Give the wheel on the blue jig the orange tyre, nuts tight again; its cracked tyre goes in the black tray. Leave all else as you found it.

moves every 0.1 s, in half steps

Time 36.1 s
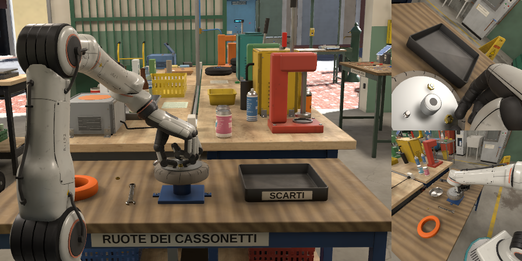C513 R488604575505600500600495508003t524549655i525585657m509562605r486557594l470555585e430511471

hold
R490500492
R483500492
R489498509
R501496528
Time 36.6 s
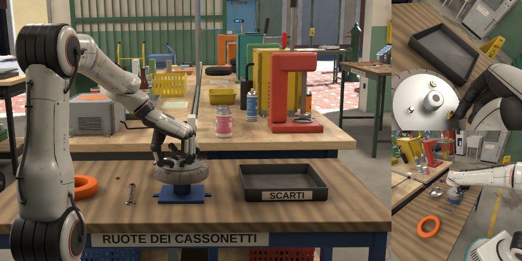C513 R486603576505600500600495507003t524549655i525586657m509562605r486557594l470555585e430511471

R503498538
R500500545
R514502526i501496498
R533498508
R527498483
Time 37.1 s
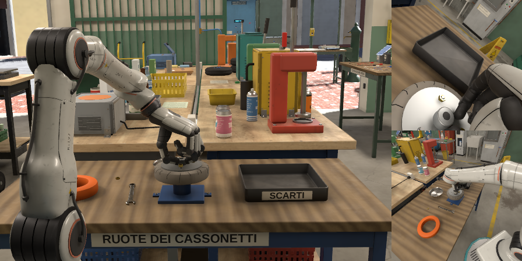C513 R490604583504600500600496508003t524549655i526584657m509562605r486557594l470555585e432513478

R507496465i500500499
R500496458i500501500
R502498454t494499499
R495502465t492501499
R485500491t495502499
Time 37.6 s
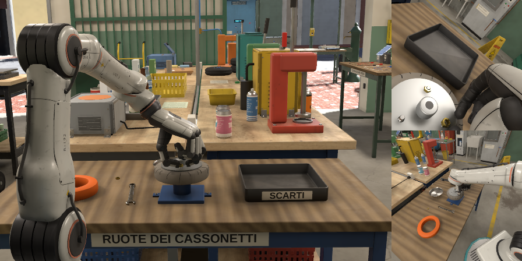C513 R489603575504600501600496508003t525548654i526585656m509562605r486557594l470555585e431511471

R485500502t499501500
hold
R499500498t502500500
hold
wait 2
R500496514500522500500
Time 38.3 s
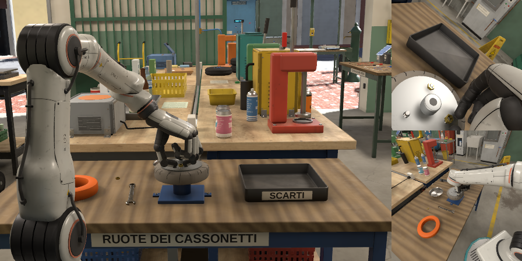C513 R488604575504600500600496508003t525549654i526585656m509562605r486557594l470555585e430511471

R501496528500544500500
R502498525500562500500
R503500508500572500500
R500500500498572501500
R500500500498568501500
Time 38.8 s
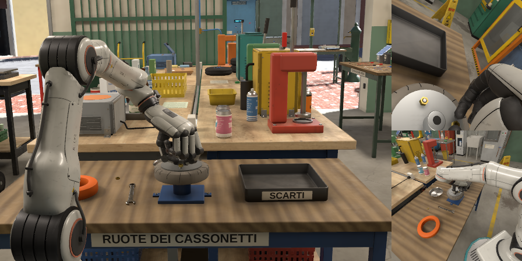C513 R488603580504600499588496453003t525549654i526585656m509562605r486557594l470555585e434518492

R500500500498554501500
R502500499498540501500
R501500497498522501500
hold
hold
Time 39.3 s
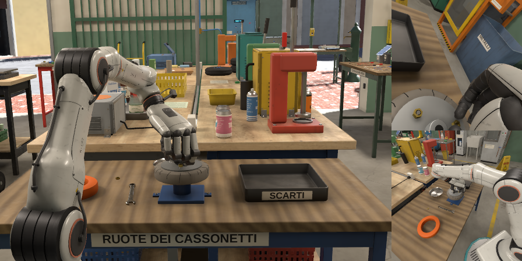C513 R488603580503600497569495428003t525549654i526585656m509562605r486557594l470555585e437524502

hold
Rt500504500i500495500
hold
Rt500504500i500495500
Rt500503500i500499500
Rt500499500
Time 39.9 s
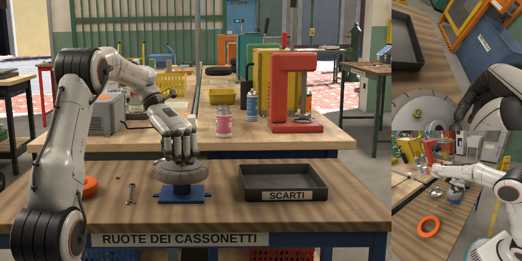C513 R488603580503600496570495428000t525553655i526581657m509562605r486557594l470555585e437524503

R501498497t500501499i501497498m500500499r500500498l500501498
Rt500502498i501496498m500499495r500500496l501500496
Ri501495498r500500496l501501496
Rm500500495r500500496l501501496
Rm500500495r500500496l501501496
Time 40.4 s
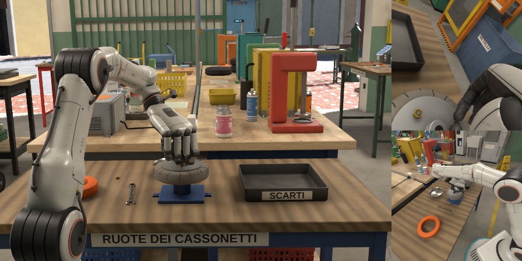C513 R488603580503600496570495428000t524552654i526581657m509561600r486557590l470556580e437524503

Rr500500496
Rm500500496r500501496l500501497
R499498498502484499500m500501496r500501496l500501497
R501498497502458499500
R500496496500438500500t501503499m500501497r499501497l500501498
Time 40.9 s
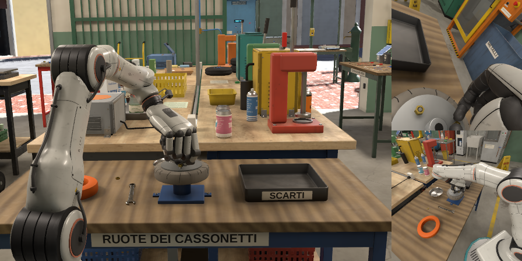C513 R488603580504600497579495439000t524552654i526581657m509562593r486558584l470558575e435521498

R500496496500432500500m500501498r499502498
R500496496503430501500
R500498496503430501500r500502499
R500498496502430499500
R500496496502430499500
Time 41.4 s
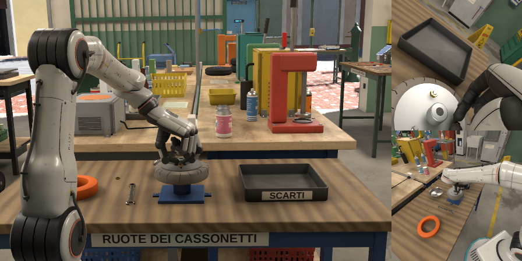C513 R488603580504600499600496493000t525552654i526580657m509563591r486560582l469559574e432512478

R500496496504430500500
R500496496504432500500
R501496494503446501500
R501494494503474501500
R500492496
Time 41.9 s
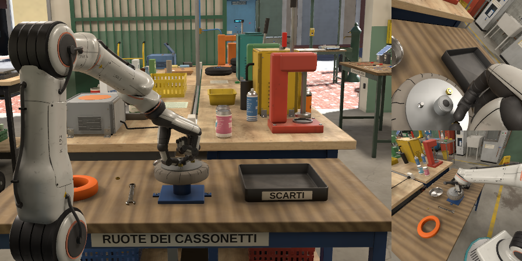C513 R488603580503600501587496548000t525552655i526580657m509563591r486560582l469559574e429510464

R501490497
R501490497
hold
hold
hold
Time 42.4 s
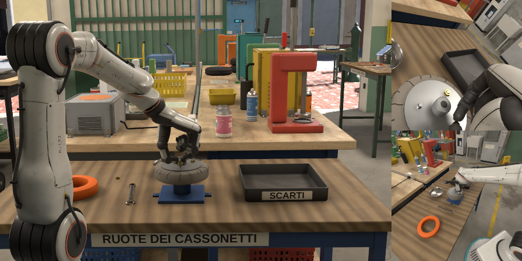C513 R488601579503600502588496548000t525552655i526580657m509563591r486560582l469559574e429510463

R497478502500498500500
R490460511500492500500
R467460535500480500500
R445478558500468500500
R427490576500458500500
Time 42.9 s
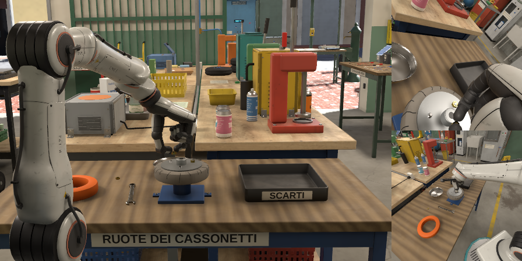C513 R481595587503600502580496560000t525552655i526580657m509563591r486560582l469559574e429510464

R417496585500452500500
R414498589503452501500
R414500589504450502500
R418498587504450502500
R414498589504450502500
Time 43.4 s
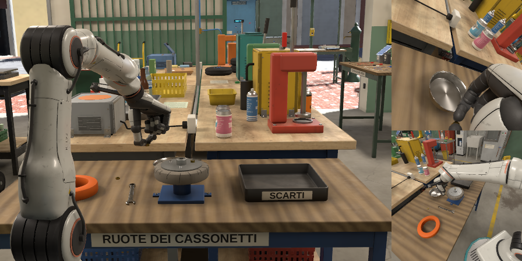C513 R461594608503600502549497587000t525552655i526580657m509563591r486560582l469559574e430512477

R417504585502452503500
R420514583502454503500
R433544573505460504500
R450574552505470504500
R474590526504484502500
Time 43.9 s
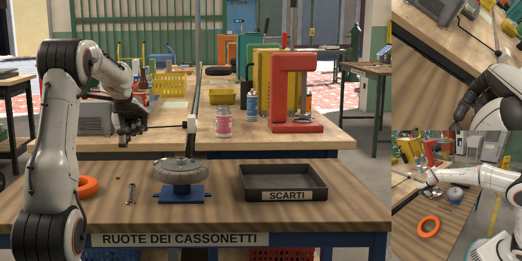C513 R440601631502600502511497599000t525552655i526580657m509563591r486560582l469559574e431519495

R491594508
R501584497
R502574496
R501562497
R501548497
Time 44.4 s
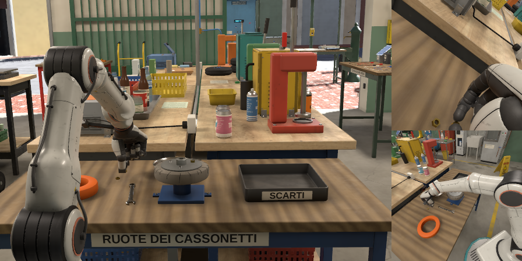C513 R438625633501600503506496600000t525552655i526580657m509563591r486560582l469559574e431523502

R501532497
R501522497
R501510497
hold
hold
Rt500502499i500498499
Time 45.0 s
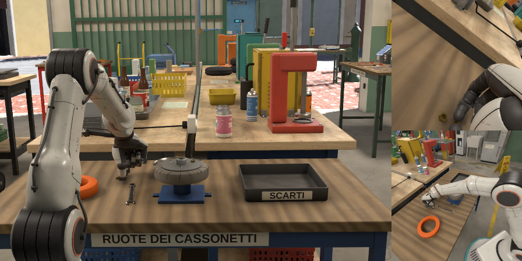C513 R438631633501600504506496600000t525552655i526580657m509563591r486560582l469559574e431524504

R501498497t500499500i500499500
R501496497i500501500
R501492497t500498500i500502500
R501478497t500497500i500504500m500500501r500500501l500500501
R501460497t500498500m500499507r500500504l500500504
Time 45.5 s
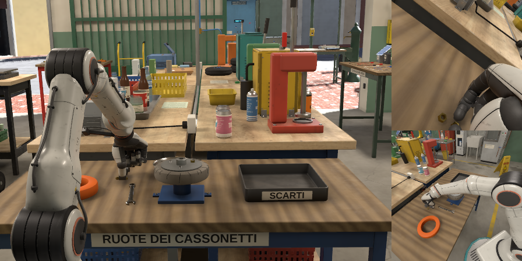C513 R438629633500600504506496600001t525550655i526582657m509563591r486560582l469559574e431523503

R501436497m500499510r500500505l500500505
R501416497m499499510r499500505l501497507
R502394499i499501500m499500507
R506388494500498500500r500500503l501498504
R529394482500490500500m500500503r500500503l500500503
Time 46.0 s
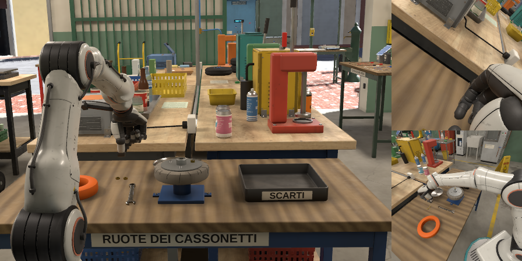C513 R438606633501600505506495600003t525549655i525585657m509561604r485560589l470556582e431519496

R558414464498482501500
R584450450498476501500r500499502
R598480441499472503500l501500501
R605494439499470503500r500499501
R605498439500468500500r500499501
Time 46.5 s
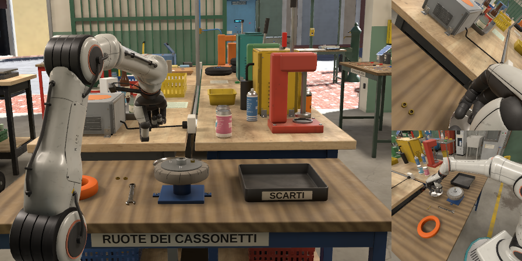C513 R460594620499600505484495599003t525549655i525585657m509561605r486559592l470556585e438516488

R606498436500468500500r500499501
R606498436498470501500r500499501
R607500437498470501500r500499501
R605502439497470499500r500499501
R596504442497472499500
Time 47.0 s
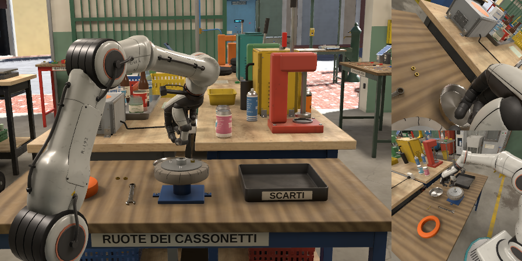C513 R487593604499600505456495590003t525549655i525585657m509561605r486557593l470556585e449519488

R584510450498474501500
R559528463497482502500
R536544478496490500500
R517544489
R506532494
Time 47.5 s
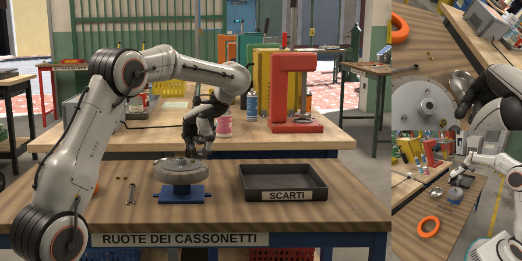C513 R501600596497600504443495582003t525549655i525585657m509561605r486557594l470556585e459524492

R501516497
hold
R499498498
hold
hold
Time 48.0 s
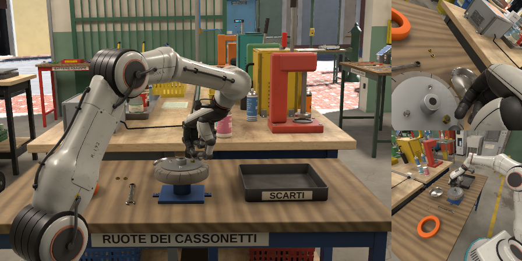C513 R501603595498600503443496582003t525549655i525585657m509561605r486557594l470556585e459524492

hold
R498506501
R499514503
R505512497
R507504489
R494500483
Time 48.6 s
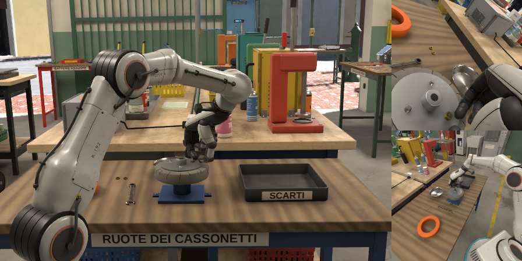C513 R502605595498600503443496582003t525549655i525585657m509561605r486557594l470556585e459524492

R476498480
R466496476
R458500474i501495498
R467500497i501494498
R477498524
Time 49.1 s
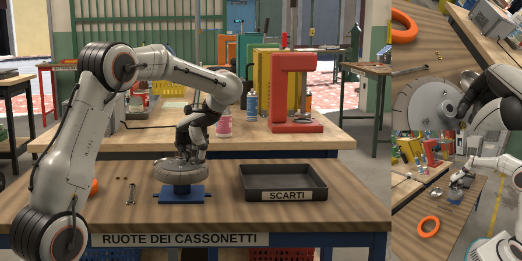C513 R495605592498600504444496582003t525549655i525585657m509561605r486557594l470556585e454520488

R498498527
R523498518i500501500
R534496516503500501500t499500500i500501500
R538498519t494500500
R539500502t492502499
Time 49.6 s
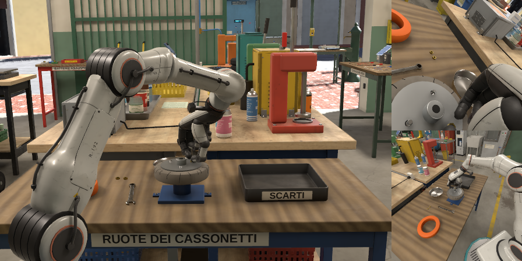C513 R499604597498600504444496582005t527547655i526585657m509561605r486557594l470556585e458524493

R527504476t495503499
R501498468t500501500
R473496477
R463496478
R459500476i501496498
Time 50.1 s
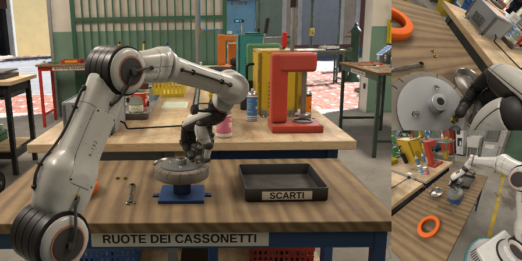C513 R498605593497600504444495583004t524549655i525588658m509561606r486557594l470556585e456521489

R470498498
R478496521i500497499
R500498526i500499500
R523500518
R533498519
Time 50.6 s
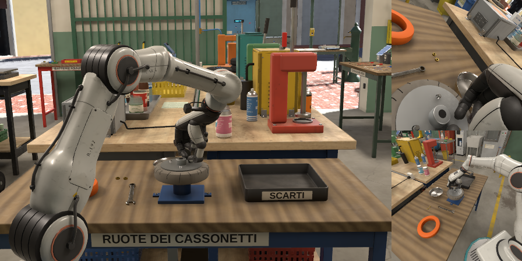C513 R495605596497600503444496582003t530549655i526584656m509561605r486557594l470556585e456522491

R536498520t494500500
R539502502t492502499
R527504476t495502498
R501498468t499501499
R473494477
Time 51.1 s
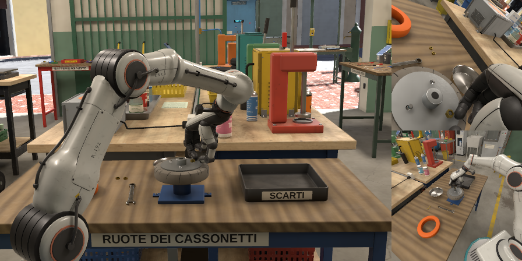C513 R502605594497600504444495582003t524549654i525585657m509561605r486557594l470556585e459524491

R463496478
R456502476t501500501
R468500494
R476496522
R498498527
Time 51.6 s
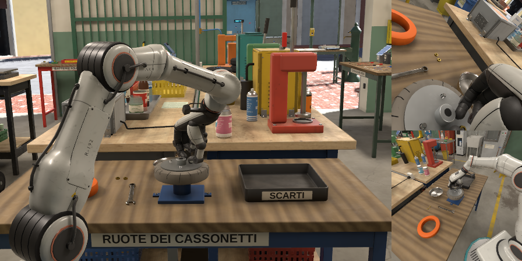C513 R494604594498600504444495582003t524549655i526585657m509561605r486557594l470556585e454520489

R523500518
R535498518
R539498520t494500500
R539502502t492501499
R528504477t493503498
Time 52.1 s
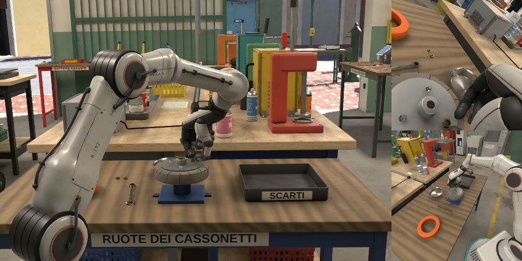C513 R501605597497600503443496582003t525548655i526585657m509561605r486557594l470556585e459525493

R501498468t499501500
R473494477
R463496478t501500500
R458502474
R469500496
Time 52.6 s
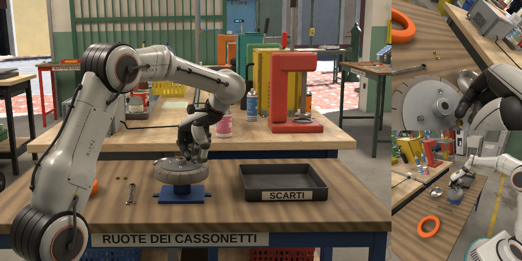C513 R496605591497600504444495582003t524549655i525586657m509561605r486557594l470556585e455520488

R476496522
R500498526
R523498518
R535498518
R536498520t494500500
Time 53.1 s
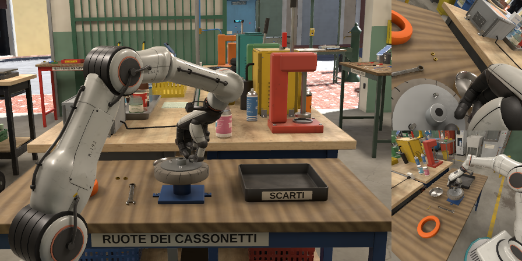C513 R496604596497600503444495582005t533547655i526585657m509561605r486557594l470556585e457523492

R537502503t492502500
R528504477t495503499
R501498468t499501500
R473494477
R463496478t501500500
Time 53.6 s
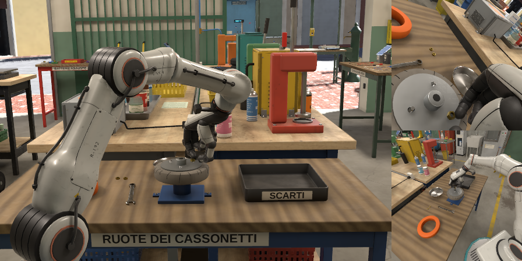C513 R502604594498600504444495582003t523549655i525586657m509561605r486557594l470556585e458523490

R461500475
R469500496
R476498522
R498498527
R523498518
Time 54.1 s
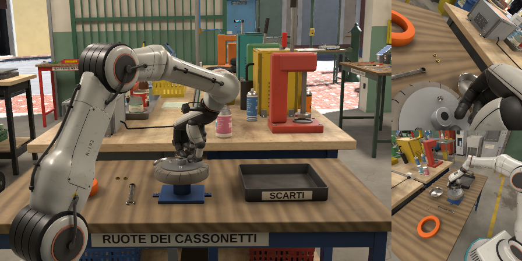C513 R494604595497600503443496582003t526549655i526585657m509561605r486557594l470556585e455521490

R535496518
R539498520t494500500
R539502502t492502500
R528504477t493503499
R501498468t499501500
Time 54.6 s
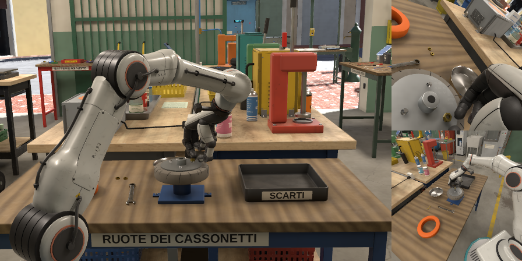C513 R502605596497600504443496582003t525549655i526585657m509561605r486557594l470556585e460525493

R475494475
R463496478
R461500475
R469500496
R476498522
